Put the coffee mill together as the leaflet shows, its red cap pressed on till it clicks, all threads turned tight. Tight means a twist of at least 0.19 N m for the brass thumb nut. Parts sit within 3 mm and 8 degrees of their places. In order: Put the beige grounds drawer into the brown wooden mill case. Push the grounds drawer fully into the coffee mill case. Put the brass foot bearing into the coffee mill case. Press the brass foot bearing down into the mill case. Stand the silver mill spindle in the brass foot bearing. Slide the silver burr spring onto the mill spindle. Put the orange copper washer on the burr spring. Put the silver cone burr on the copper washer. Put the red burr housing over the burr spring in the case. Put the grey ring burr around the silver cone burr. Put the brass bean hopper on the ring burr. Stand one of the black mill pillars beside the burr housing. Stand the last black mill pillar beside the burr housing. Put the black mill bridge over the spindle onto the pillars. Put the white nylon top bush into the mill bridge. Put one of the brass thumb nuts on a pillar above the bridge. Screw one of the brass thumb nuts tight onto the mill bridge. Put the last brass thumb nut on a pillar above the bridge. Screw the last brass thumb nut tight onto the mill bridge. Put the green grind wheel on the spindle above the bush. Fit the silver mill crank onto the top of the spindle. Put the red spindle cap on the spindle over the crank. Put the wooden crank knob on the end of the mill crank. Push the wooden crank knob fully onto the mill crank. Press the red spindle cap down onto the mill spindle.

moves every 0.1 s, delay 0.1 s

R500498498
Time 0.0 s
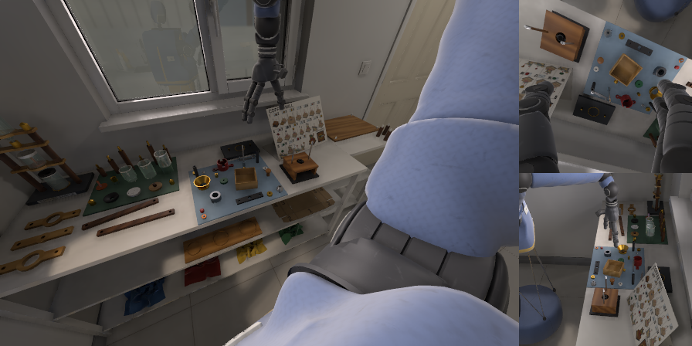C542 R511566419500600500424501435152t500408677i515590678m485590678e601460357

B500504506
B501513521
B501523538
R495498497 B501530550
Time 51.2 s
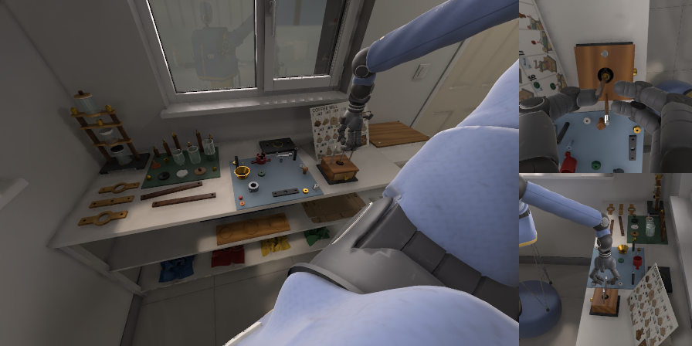C542 R607611427508600501507500400018t500479658i515520660m485519660e634469335

R495455499500499500500
R480466502500497500500
R463487504500496501500
R453505506499495501500
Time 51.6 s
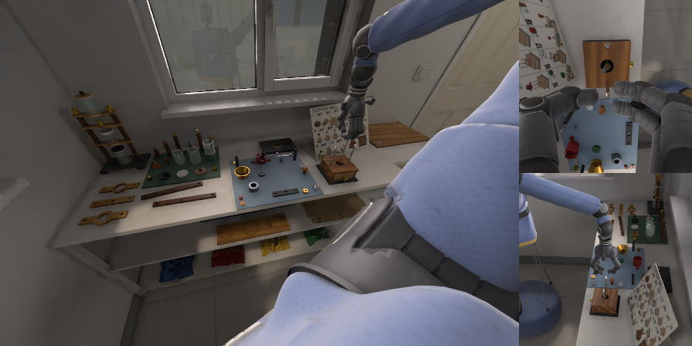C542 R599598429507600502511501401018t500479658i515520660m485519660e630464334

R451515507499494501500e485510530
R452517506500494501500e485511531
R450517505501494501500e486513531
R450516505501493502500e485514531
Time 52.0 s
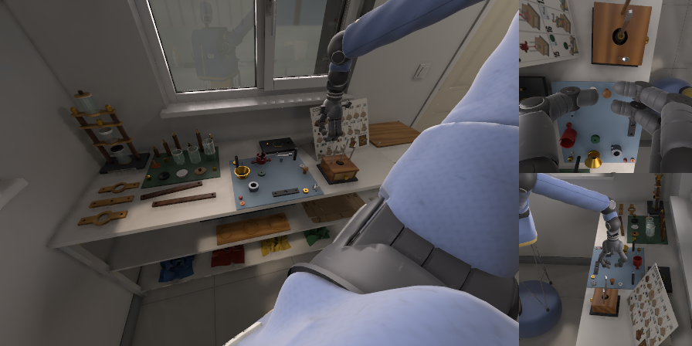C542 R578605432507600502520500402018t500479658i515520660m485519660e623467346

R452517505500493502500
R451517506500492502500
R452517506500492502500
R451517506500492502500
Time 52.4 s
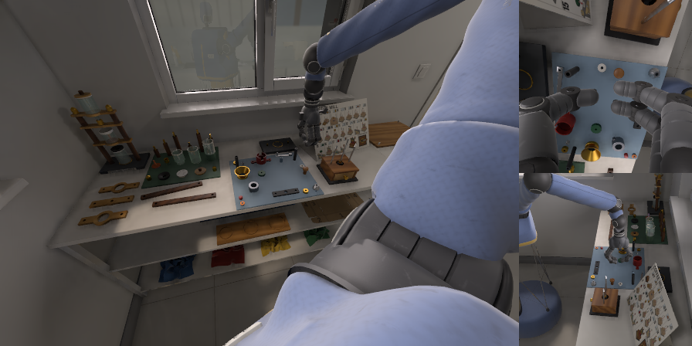C542 R557613435505600502531500405018t500479658i515520660m485519660e613471359

R452516506500492502500
R451516506500492502500
R451517506500492502500
R452517506500493502500
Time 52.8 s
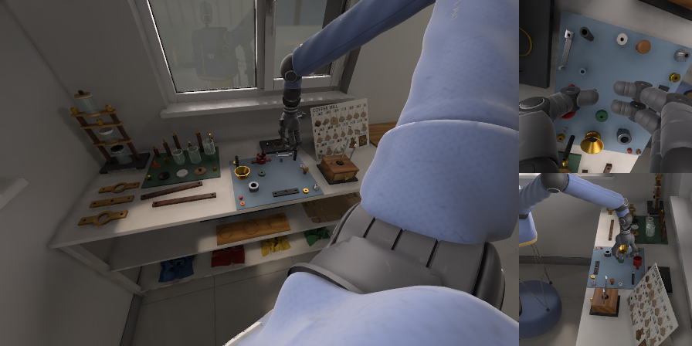C542 R535621438504600501542499409018t500479658i515520660m485519660e598474371

R452516506500493502500
R451516506500493502500
R452516506501493502500
R452516507501493502500e466519523
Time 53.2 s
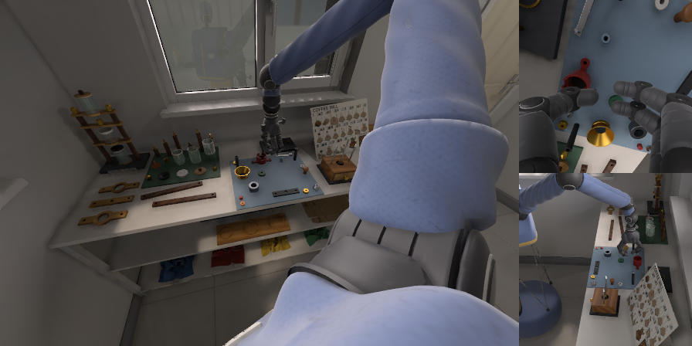C542 R514629441502600501552499414018t500479658i515520660m485519660e581478381

R452516507500493502500e471525524
R452517507500494502500e469525523
R453516507500494501500e471529523
R456514506500495501500e471527520
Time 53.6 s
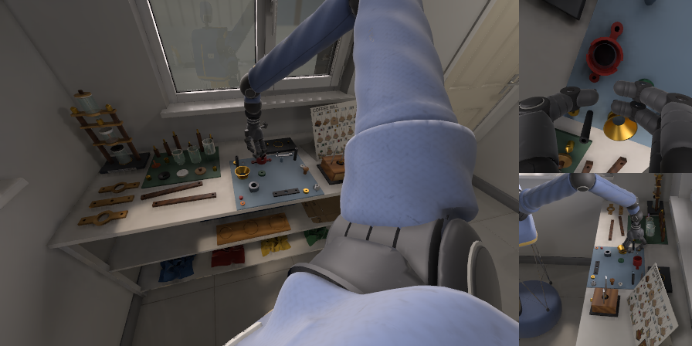C542 R493637445501600500560499420018t500479658i515520660m485519660e567487391

R461513505500496501500
R474511503501497501500
R486510500501498501500
R496505499
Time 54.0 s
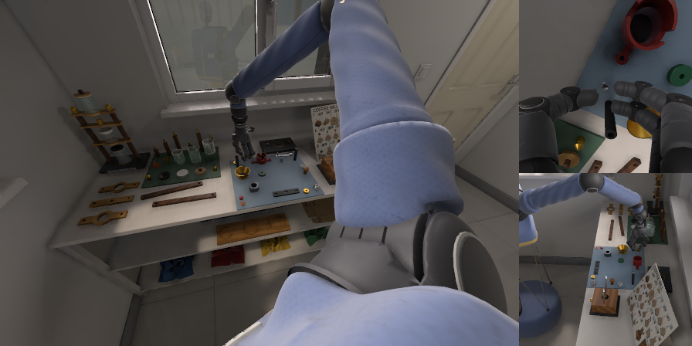C542 R482643447501600500563499423018t500479658i515520660m485519660e557492395

hold
R500498499
hold
R499500499t500501500
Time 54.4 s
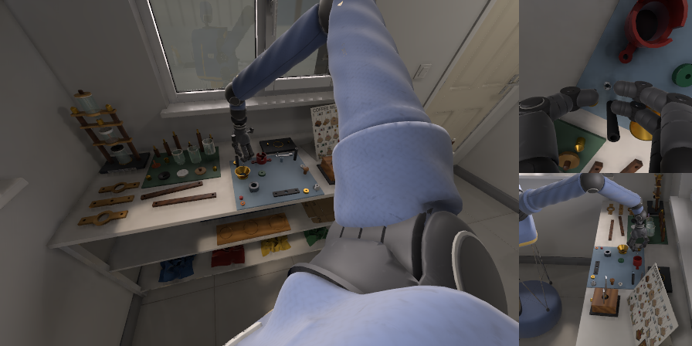C542 R481644447500600500564500423018t500479658i515520660m485519660e556493395

R500507498i500498500m500499500
R500515498t500501500
R500518498
R500517498
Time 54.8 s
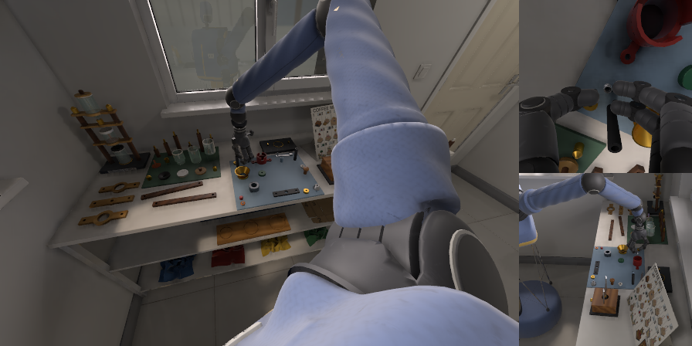C542 R481649446500600500564500423016t500480658i515518660m485518660e555496397

R500513498
R500507499
R500502499
hold
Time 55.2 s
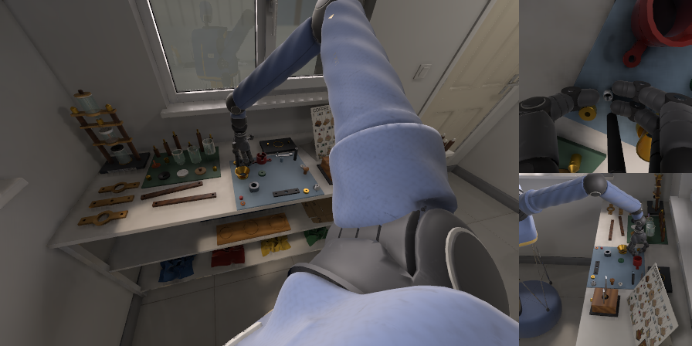C542 R481654446500600500564500423015t500480658i515518660m485518660e554498398

hold
R500499499500500501500t500504500i500495500m500495500
R500498499
Rt500504500i500495500m500495500
Rt500504500i500495500m500495500
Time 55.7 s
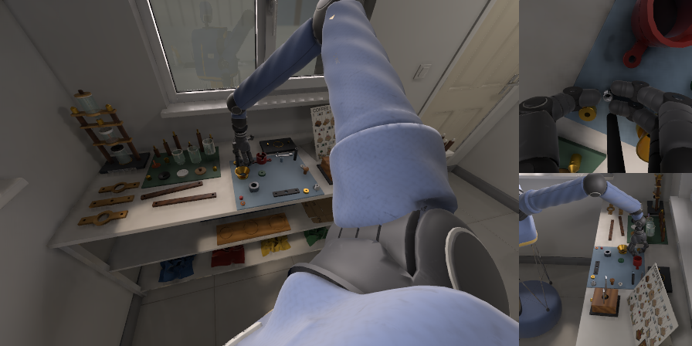C542 R481654447499600500564500423008t500484658i515514660m485514660e554499398

Ri500495500m500495500
Rt500504500i500495500m500495500
Rt500500499i500500499m500500499
Rt500501499i500499499m500500499
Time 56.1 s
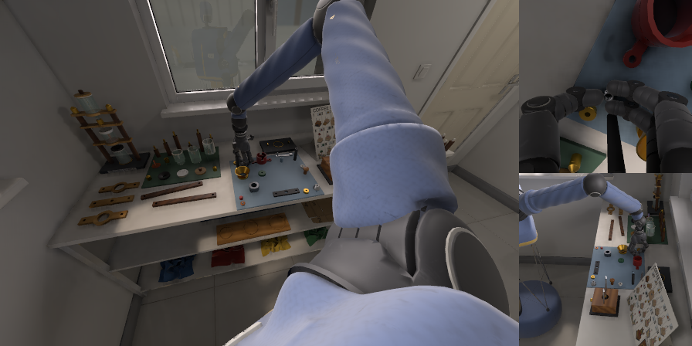C542 R481654446499600500564500423001t500487659i515510661m485509660e554499398

R500498499
R500494499t500502499i500497499m500498500
R501488498i500498499m500499500
R505476497500501500500
